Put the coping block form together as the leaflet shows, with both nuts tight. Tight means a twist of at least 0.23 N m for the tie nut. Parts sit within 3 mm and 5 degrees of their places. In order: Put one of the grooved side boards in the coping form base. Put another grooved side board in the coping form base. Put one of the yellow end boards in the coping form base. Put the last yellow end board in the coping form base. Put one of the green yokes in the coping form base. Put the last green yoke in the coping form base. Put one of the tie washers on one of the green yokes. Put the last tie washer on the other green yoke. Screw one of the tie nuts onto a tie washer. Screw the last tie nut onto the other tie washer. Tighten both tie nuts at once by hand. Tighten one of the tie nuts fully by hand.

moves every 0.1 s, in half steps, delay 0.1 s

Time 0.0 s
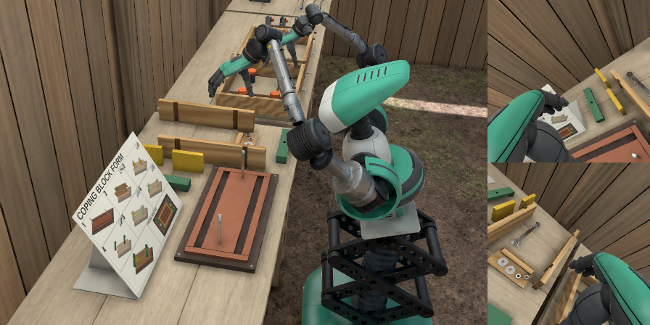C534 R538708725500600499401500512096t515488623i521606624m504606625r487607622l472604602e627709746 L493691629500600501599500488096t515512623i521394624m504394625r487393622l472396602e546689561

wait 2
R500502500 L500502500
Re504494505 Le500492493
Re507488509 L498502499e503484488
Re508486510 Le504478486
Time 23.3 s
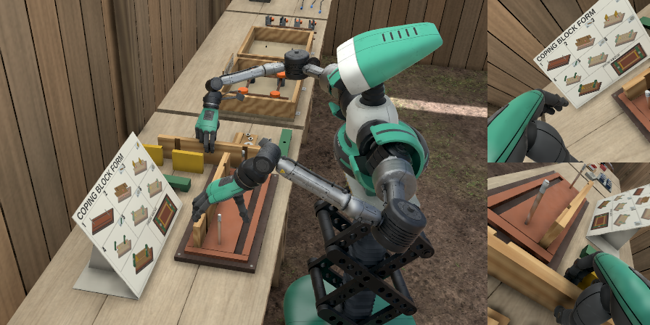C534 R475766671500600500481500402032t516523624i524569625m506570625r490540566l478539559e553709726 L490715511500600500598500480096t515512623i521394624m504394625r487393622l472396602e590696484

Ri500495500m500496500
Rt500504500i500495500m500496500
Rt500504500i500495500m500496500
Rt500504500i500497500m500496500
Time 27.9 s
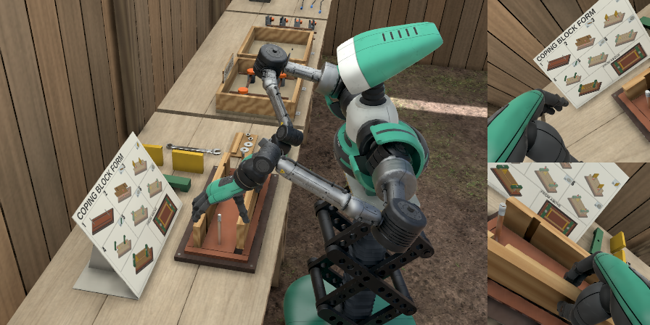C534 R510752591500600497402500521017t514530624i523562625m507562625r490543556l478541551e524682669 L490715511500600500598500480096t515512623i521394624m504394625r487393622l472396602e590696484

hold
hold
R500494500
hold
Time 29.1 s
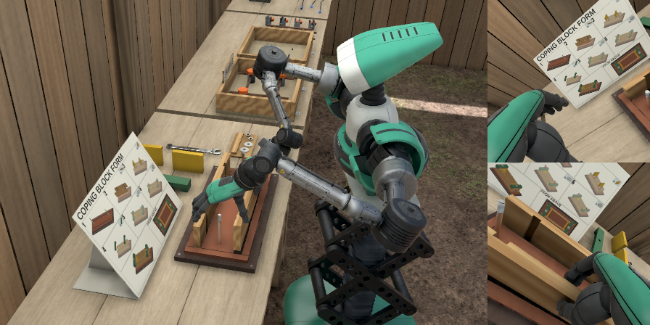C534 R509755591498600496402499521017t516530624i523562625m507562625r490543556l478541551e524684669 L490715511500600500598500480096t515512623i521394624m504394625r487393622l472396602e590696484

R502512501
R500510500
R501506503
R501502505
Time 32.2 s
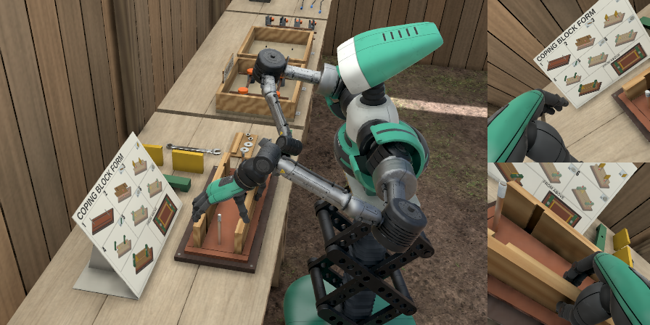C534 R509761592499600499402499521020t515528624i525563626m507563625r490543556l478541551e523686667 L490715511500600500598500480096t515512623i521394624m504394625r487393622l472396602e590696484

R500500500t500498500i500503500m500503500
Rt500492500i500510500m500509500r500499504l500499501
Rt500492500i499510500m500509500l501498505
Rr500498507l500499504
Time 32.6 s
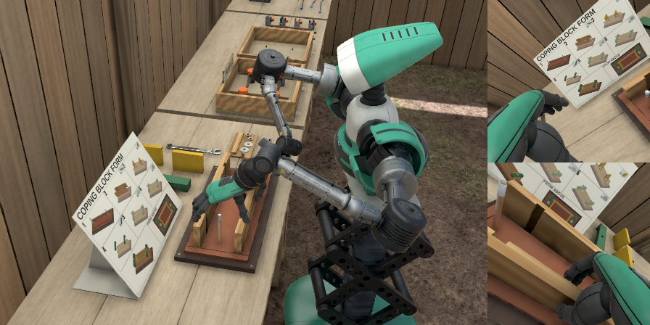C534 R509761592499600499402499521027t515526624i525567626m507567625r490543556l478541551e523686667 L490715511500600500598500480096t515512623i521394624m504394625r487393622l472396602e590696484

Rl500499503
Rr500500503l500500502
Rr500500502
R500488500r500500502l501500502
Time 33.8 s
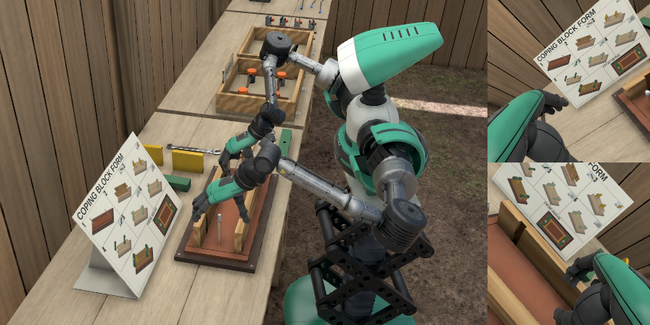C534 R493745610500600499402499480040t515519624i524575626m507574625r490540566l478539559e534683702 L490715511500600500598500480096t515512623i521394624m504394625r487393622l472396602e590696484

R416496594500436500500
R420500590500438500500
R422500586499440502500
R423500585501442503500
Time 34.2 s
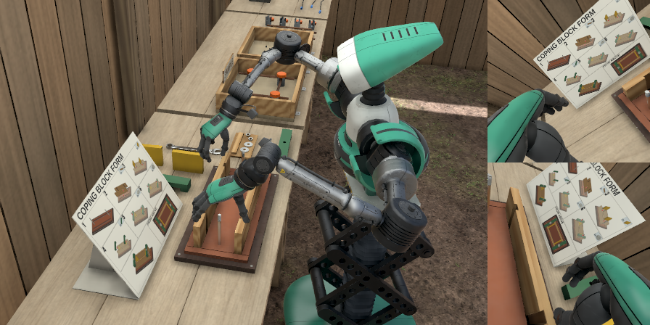C534 R476744630501600499422500438040t515519624i524575626m507574625r490540566l478539559e542690716 L490715511500600500598500480096t515512623i521394624m504394625r487393622l472396602e590696484

R421502585501442503500
R420506587502440501500e475546480
R424512583502442501500
R434516575502448501500
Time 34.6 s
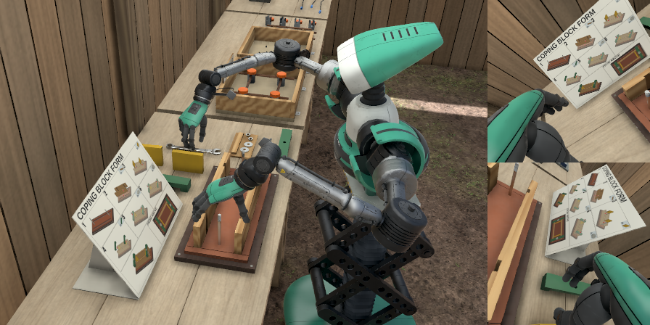C534 R461745647501600500450500413040t515519624i524575626m507574625r490540566l478539559e540697715 L490715511500600500598500480096t515512623i521394624m504394625r487393622l472396602e590696484

R451518554501462503500
R472526532501478503500
R487520518502490501500
R496508507502496501500
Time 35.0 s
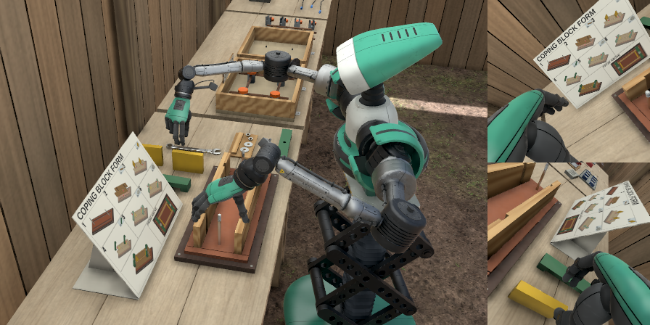C534 R450750659500600500478500403040t515519624i524575626m507574625r490540566l478539559e532703705 L490715511500600500598500480096t515512623i521394624m504394625r487393622l472396602e590696484

hold
hold
hold
hold
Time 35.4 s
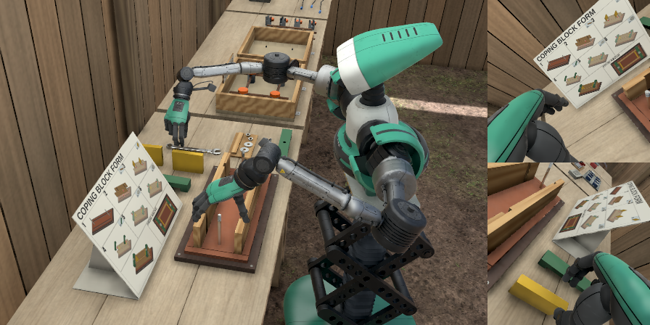C534 R450751659500600500479500402040t515519624i524575626m507574625r490540566l478539559e532703705 L490715511500600500598500480096t515512623i521394624m504394625r487393622l472396602e590696484

hold
R499498502
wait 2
R498512496t500501500i500498500m500499500
R497528493t500503500
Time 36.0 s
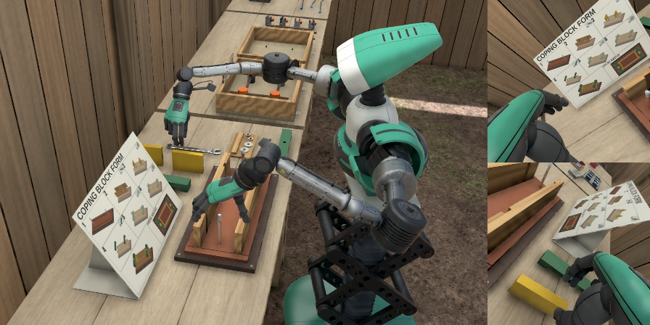C534 R450751659500600500479500402040t515519624i524575626m507574625r490540566l478539559e532703705 L490715511500600500598500480096t515512623i521394624m504394625r487393622l472396602e590696484

R496542495t500509499i500495499m499496499r500501499l501500499
R498550499t500502500i500498500m500499500r500501500l501500500
R500550500t500499500i500499500r500500501e500516496
R500542500i500501501m500501501r500500501e499512495
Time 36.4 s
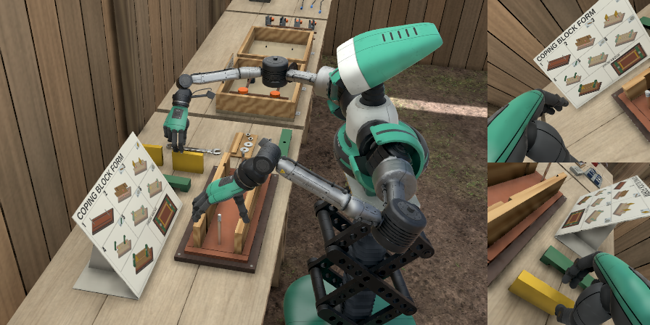C534 R449760658500600500479500402032t515525624i524571625m506572625r490541565l479539559e531708703 L490715511500600500598500480096t515512623i521394624m504394625r487393622l472396602e590696484

R501528498i500501500e499510497
R503522499e500510500
R500510500
R499502502
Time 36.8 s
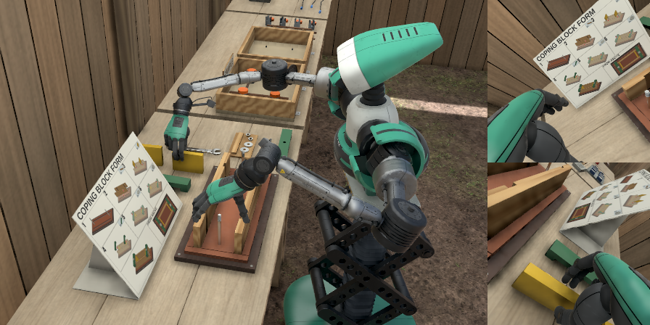C534 R449766658500600500479500402036t515522624i524572626m506572625r490540566l479539559e531709702 L490715511500600500598500480096t515512623i521394624m504394625r487393622l472396602e590696484

hold
hold
Rt500502500i500497500m500497500
Rt500505500i500495500m500495500
Ri500495500m500495500
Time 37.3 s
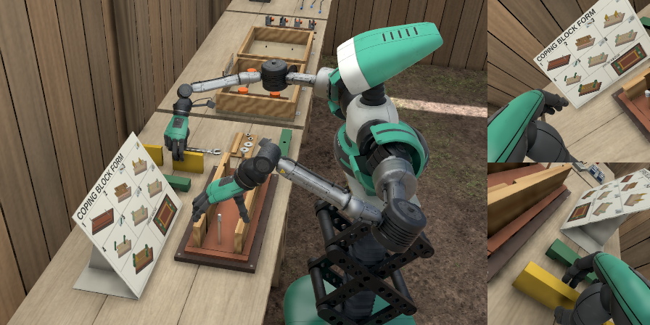C534 R449766658500600500479500402032t515523624i524570625m506570626r490540566l479539559e531709702 L490715511500600500598500480096t515512623i521394624m504394625r487393622l472396602e590696484

Rt500504500i500495500m500495500
Rt500503500i500495500m500495500
Rt500503500i500495500m500495500
Rt500503500i500495500m500494500
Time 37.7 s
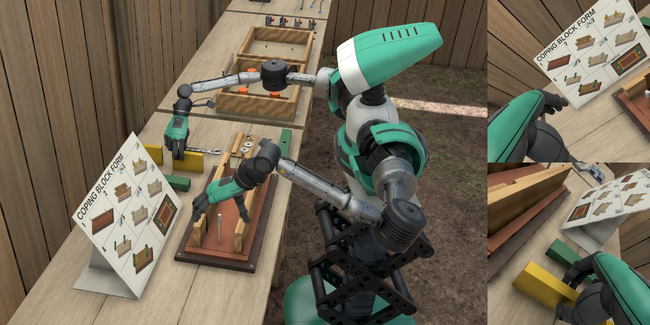C534 R449766658500600500479500402021t515528624i524564626m506564626r490540566l479539559e531709702 L490715511500600500598500480096t515512623i521394624m504394625r487393622l472396602e590696484

Rt500504500i500494500m500494500
Rt500504500i500494500m500494500
Rt499499500i500494500m500499500
Rt500506498i499497498m500497498r500500499
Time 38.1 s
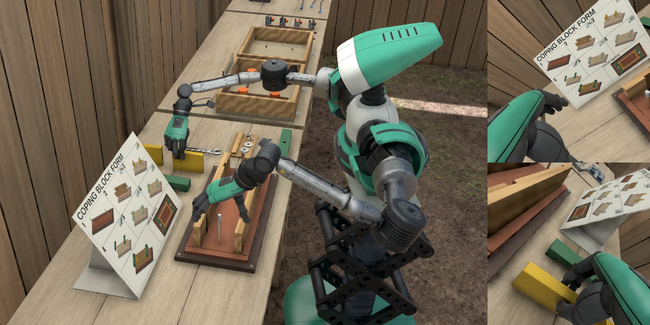C534 R449766658500600500479500402016t515529625i524559626m506559626r490540566l479539559e531709702 L490715511500600500598500480096t515512623i521394624m504394625r487393622l472396602e590696484

Rt501513496i499495498m500495497r500500497l500500498
Rt502520494i498494497m500492496
Rt502518495r500500497l500500497
Ri498492497r500500497
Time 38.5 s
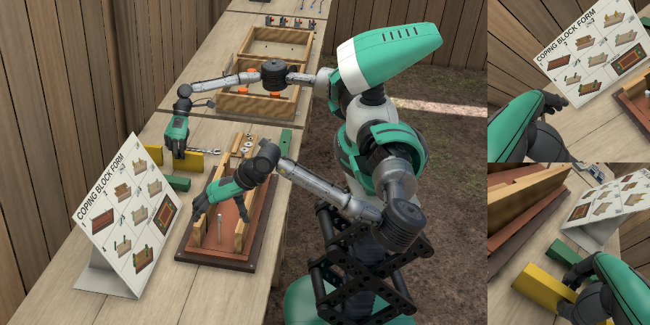C534 R449766658500600500479500402013t515531624i524559626m507559625r490540563l479540557e531709702 L490715511500600500598500480096t515512623i521394624m504394625r487393622l472396602e590696484

Rm499491496r500500497l501500498
R500496500r500500497l501501498
R500486500
R501472498r500500497l500500498
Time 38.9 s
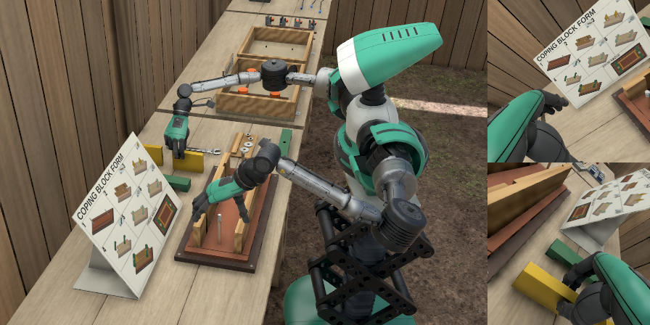C534 R449766658500600500479500402013t515531624i523559625m507559625r490540560l479540555e531709702 L490715511500600500598500480096t515512623i521394624m504394625r487393622l472396602e590696484

R503456499
R504440498r500501497l500500498
R510418492
R520402486499500497500e508456514
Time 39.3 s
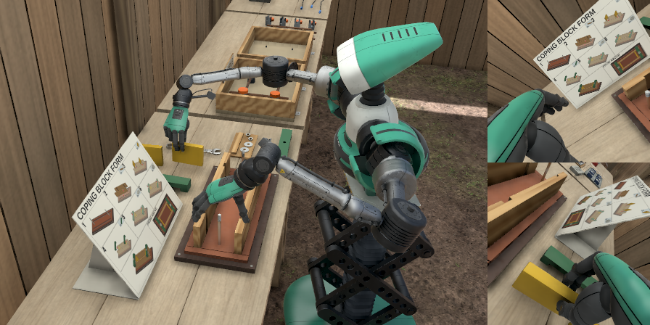C534 R450753658500600500479500402013t516531624i523559625m507559625r491541557l479540552e532704704 L490715511500600500598500480096t515512623i521394624m504394625r487393622l472396602e590696484

R535396477m499492497r499501499l500501499e515452521
R553402466499500497500e522458530
R572420454498500496500e526470534
R585444444499500495500r500502499l500501499e529478534
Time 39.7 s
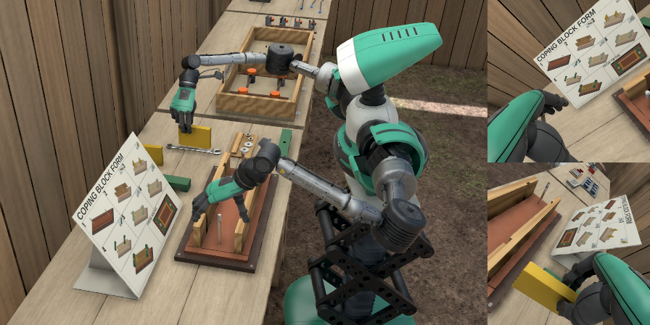C534 R458734652501600500478500402013t516531624i523559625m506559625r490542556l478541552e535697708 L490715511500600500598500480096t515512623i521394624m504394625r487393622l472396602e590696484

R592460436499500495500e530484532
R598478433498500492500e527490528
R600494434498500492500e520496521
R595498436497500493500e517496518
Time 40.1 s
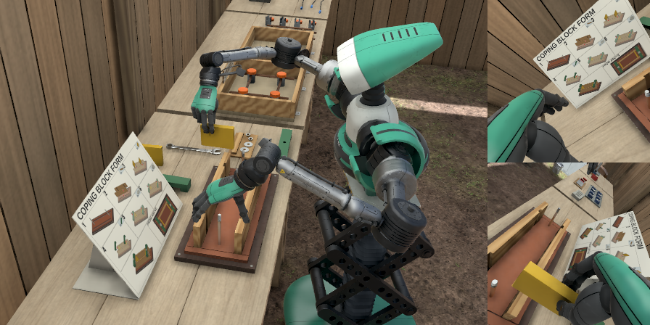C534 R479727638505600499478500402013t516531624i523559625m506558625r490543556l478542551e541693715 L490715511500600500598500480096t515512623i521394624m504394625r487393622l472396602e590696484

R582514445499500495500e512498512
R565522458499500495500
R538530476
R512530491
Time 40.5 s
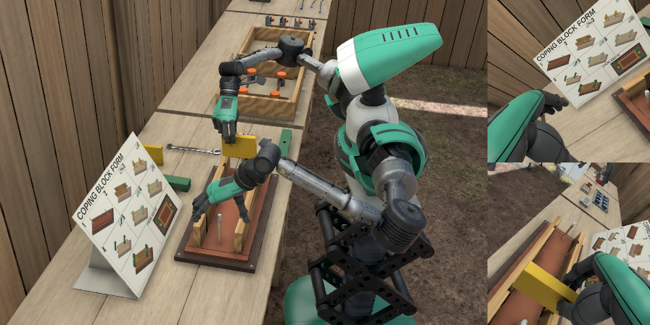C534 R495732627508600499478501402013t516531624i523559625m506559625r490543556l478542551e544693718 L490715511500600500598500480096t515512623i521394624m504394625r487393622l472396602e590696484

R501520498
hold
hold
hold
R498502499498496499500
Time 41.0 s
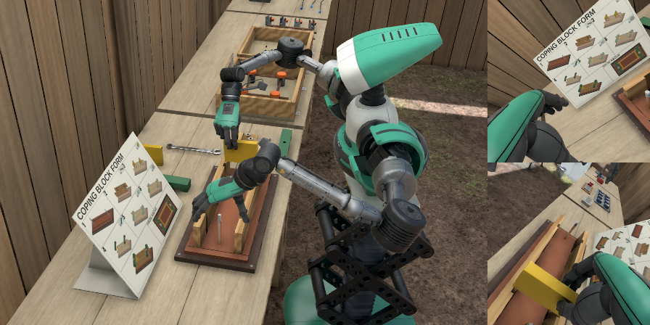C534 R495734627509600498478500402013t516531624i523559625m506558625r490543556l478542551e544694719 L490715511500600500598500480096t515512623i521394624m504394625r487393622l472396602e590696484

R496508500497494498500
R497514498498494499500
R497516498500496500500
R498516499
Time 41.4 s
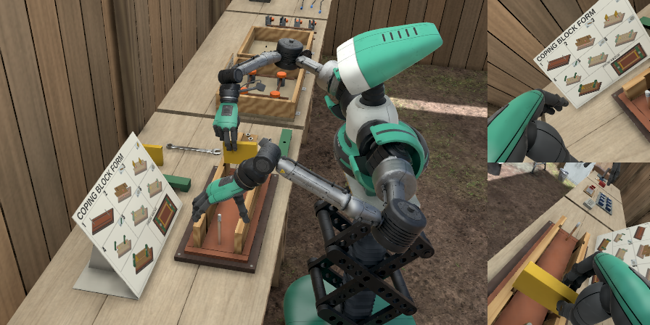C534 R495737627510600497482499402013t516531624i523559625m506558625r490543556l478542551e543696718 L490715511500600500598500480096t515512623i521394624m504394625r487393622l472396602e590696484

R500514500
R497510501499500502500t500517494i499492497
R496508502500500504500
R500506500501500505500
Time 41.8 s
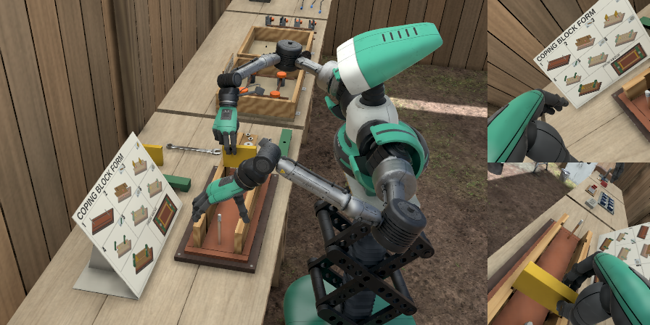C534 R494740627509600497482499402013t515531624i523559625m506559625r490543556l478542551e543697718 L490715511500600500598500480096t515512623i521394624m504394625r487393622l472396602e590696484

R505506499502500508500
R508504498501500510500
R510504499502500508500
hold
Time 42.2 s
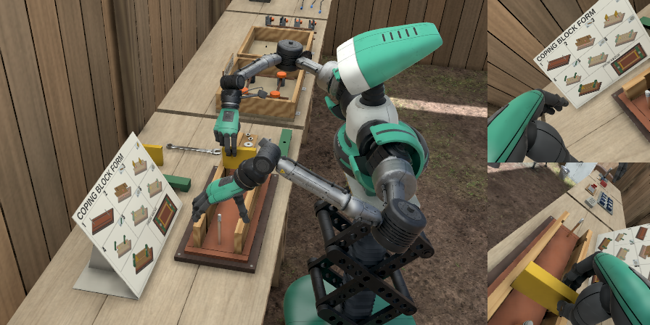C534 R495741626503600499482499402013t515531624i524559625m506559626r490543556l478542551e544697719 L490715511500600500598500480096t515512623i521394624m504394625r487393622l472396602e590696484

hold
hold
R500516500
R502532501e500504500
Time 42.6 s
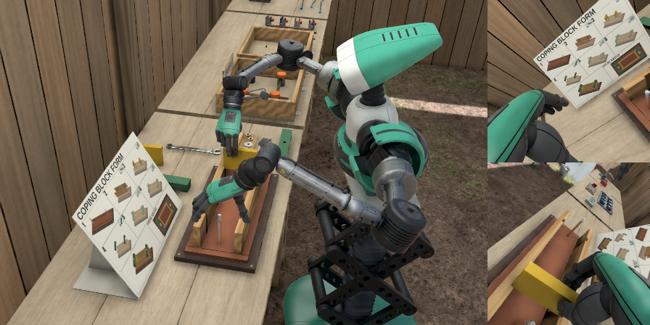C534 R495741626502600499482499402013t515531624i524559625m506559626r490543556l478542551e544697719 L490715511500600500598500480096t515512623i521394624m504394625r487393622l472396602e590696484

R502544501
R501548498
R503552499
R502546501
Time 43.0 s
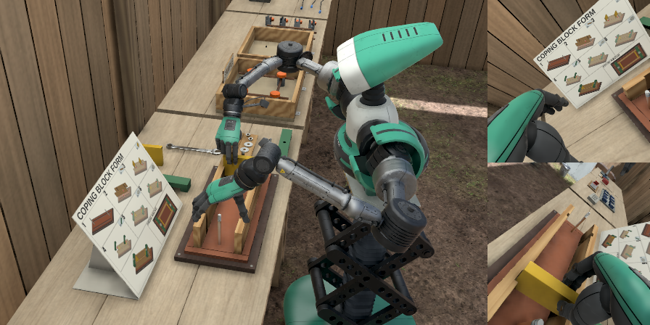C534 R495750626502600499482500402013t515531624i524559625m506559626r490543556l478542551e544699719 L490715511500600500598500480096t515512623i521394624m504394625r487393622l472396602e590696484

R500534500
R501524498
R501512498
hold
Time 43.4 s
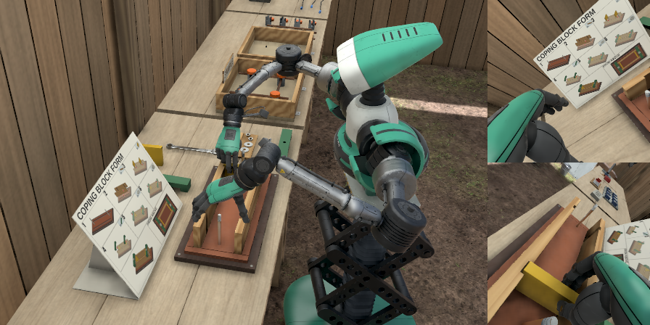C534 R495759626502600499482500402013t515531624i524559625m506559625r490543556l478542551e544702719 L490715511500600500598500480096t515512623i521394624m504394625r487393622l472396602e590696484

R500500500
hold
Rt501513497i499494498m500494497
Rt500504499i500498499m500498499
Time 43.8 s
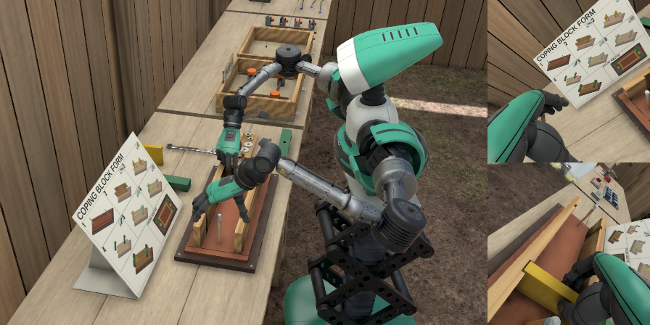C534 R495759626502600499482499402014t515530624i524559625m506559625r490543556l478542551e544703719 L490715511500600500598500480096t515512623i521394624m504394625r487393622l472396602e590696484

Rt500499500i500501500m500501500
Rt500499500
Rt500499500i500502500m500502500
Rt500498500i500503500m500503500
Rt500495500i500507500m500507500r500499501l500499501
Rt500490500i500511500m500512500r500499502
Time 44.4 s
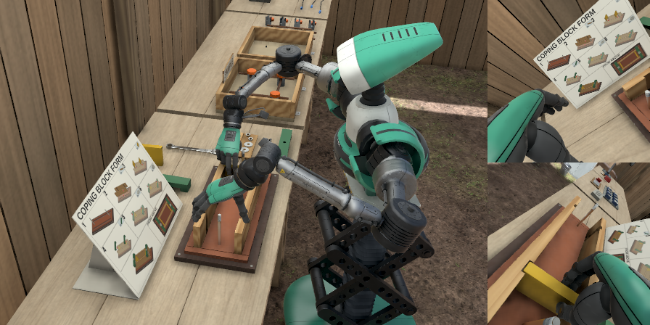C534 R495759626502600499482500402020t515528624i524562625m506562626r490543556l478542551e544703719 L490715511500600500598500480096t515512623i521394624m504394625r487393622l472396602e590696484

Rt500493500m500510500r500498506l501498505
Rt500497500m500506500r500499504l500499503
Rt500501500r500497504l501498506
Rr500499505
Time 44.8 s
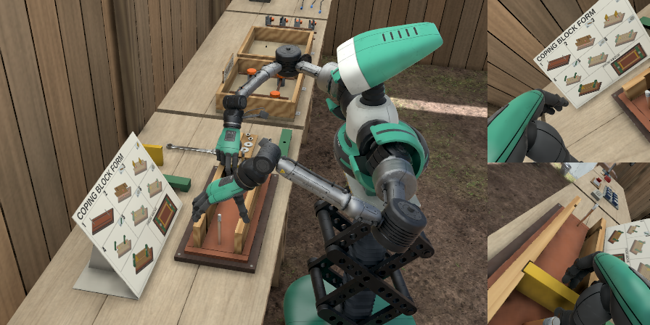C534 R495759626502600499482500402037t515521624i524572625m506572626r490541561l478540555e544703719 L490715511500600500598500480096t515512623i521394624m504394625r487393622l472396602e590696484

R502496501l501499504
R502480501
R497462501499500502500r500500502e502482501
R483446509500500504500
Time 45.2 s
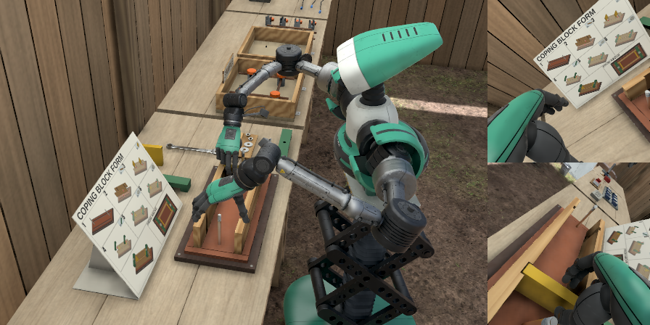C534 R495756626502600499482499402036t515521624i524572625m506572626r490540565l479539559e544702719 L490715511500600500598500480096t515512623i521394624m504394625r487393622l472396602e590696484

R467440520501500505500
R436456536503498511500
R409478550504498516500
R395496558505500519500e488500488
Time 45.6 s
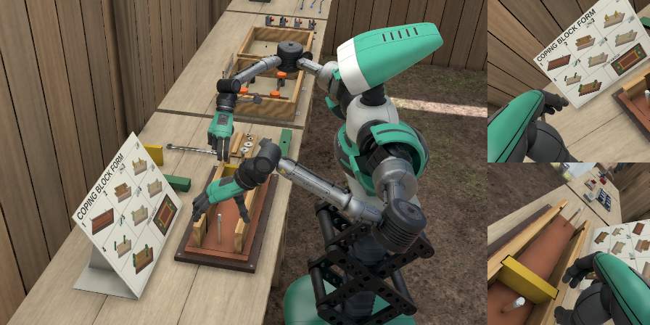C534 R485746632495600500483499401036t515521624i524572625m506572626r490540566l479539559e544699719 L491715511500600500598500480096t515512623i521394624m504394625r487393622l472396602e590696484

R394504560504500521500e488504488
R396506561504498521500e484506484
R396510561504498521500e480510479
R394510560504500521500e476512474
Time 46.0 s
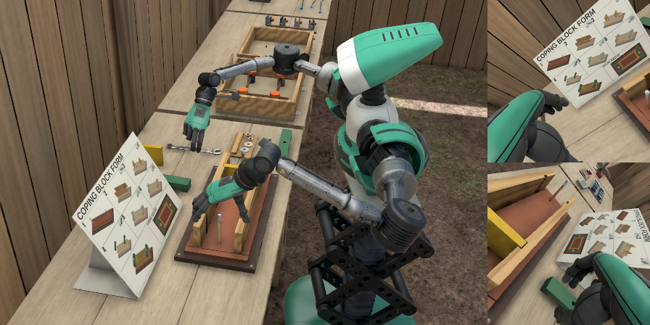C534 R459747647479598503484499401036t515521624i524572625m506572626r490540566l479539559e540700715 L490715511500600500598500480096t515512623i521394624m504394625r487393622l472396602e590696484

R396512561504500521500e473514467
R394512560504500521500
R398508558504500521500
R411512551505500519500
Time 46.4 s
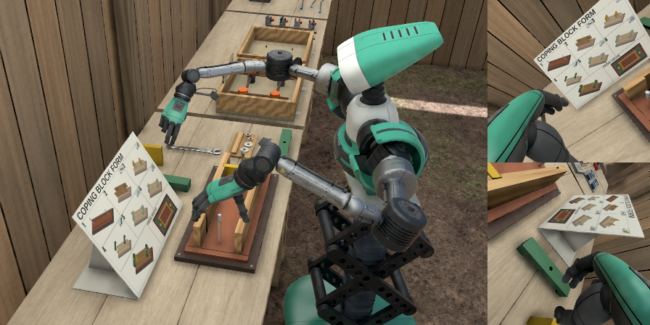C534 R438749658467594504484499401036t515521624i524572625m506572626r490540566l479539559e535702709 L490715511500600500598500480096t515512623i521394624m504394625r487393622l472396602e590695484

R423508542504500516500
R444506532504500512500
R463504520502500508500
R480500509501500505500
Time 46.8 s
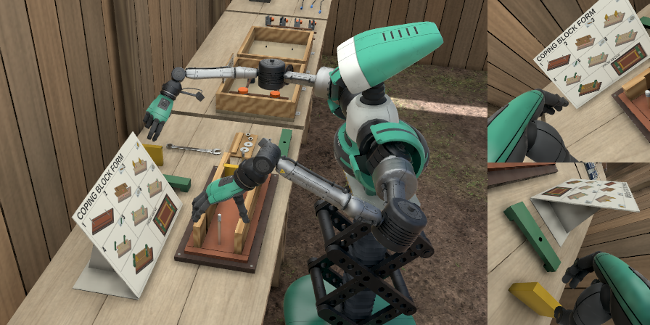C534 R424750667458591506485500401036t515521624i524572625m506572626r490540566l479539559e528706696 L490715511500600500598500480096t515512623i521394624m504394625r487393622l472396602e590696484

hold
hold
hold
R502514497
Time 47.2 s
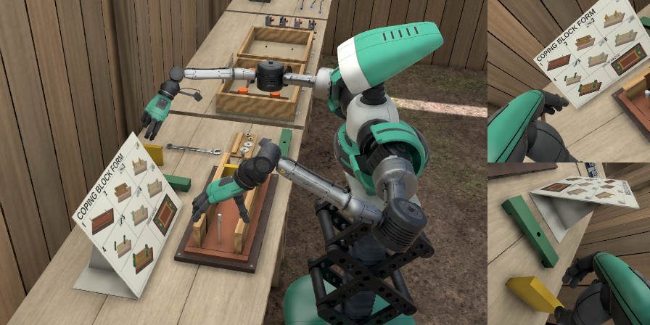C534 R422750668457590507485500401036t515521624i524572625m506572626r490540566l479539559e526706693 L490715511500600500598500480096t515512623i521394624m504394625r487393622l472396602e590696484

R502530492
R501544494
R500552496
R501550498
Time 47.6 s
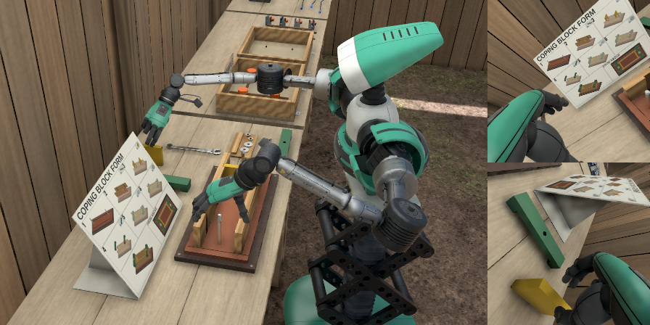C534 R422759666457590507485500401036t515521624i524572625m506572626r490540566l479539559e526710692 L490715511500600500598500480096t515512623i521394624m504394625r487393622l472396602e590696484

R501542498
R502532501
R502522501
R500510500
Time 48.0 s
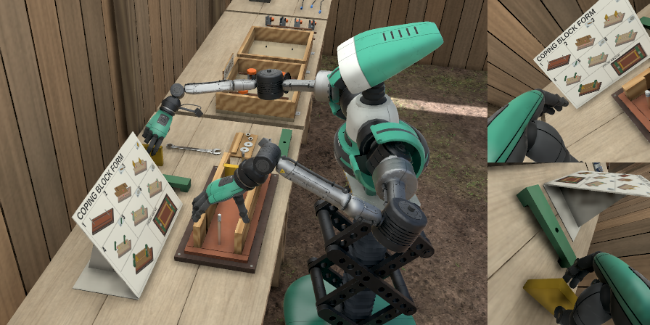C534 R423766666457590507485500401036t515521624i524572625m506572626r490540566l479539559e526713691 L490715511500600500598500480096t515512623i521394624m504394625r487393622l472396602e590696484

hold
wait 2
Rt500505500i500495500m500494500
hold
Ri500495500m500494500
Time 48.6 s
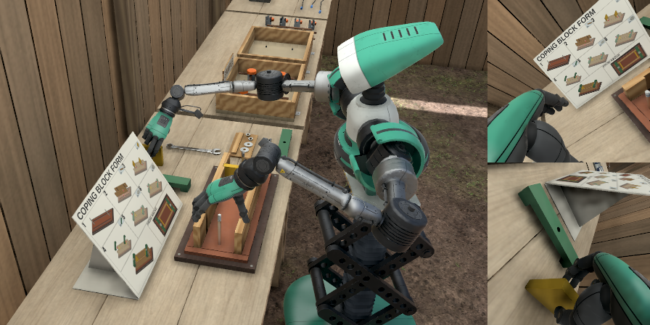C534 R422767666457590507485500401035t515522624i524571625m506572626r490540566l479539559e526714691 L490715511500600500598500480096t515512623i521394624m504394625r487393622l472396602e590696484

Rt500504500i500495500m500494500
Rt500504500i500495500m500494500
Ri500495500m500494500
Rt500504500i500495500m500494500
